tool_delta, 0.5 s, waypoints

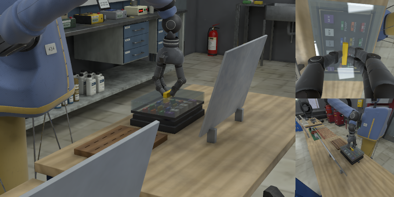R 88 500 1877, -2 100 1, -87 -2 50, 10, tips 0 -16 176, 15 16 178, -15 16 178. Base. Camera 624, 0 27 96, 100 -1 0

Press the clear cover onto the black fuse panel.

R501500504499499501490t500526486i500478491m500478491 B500500500
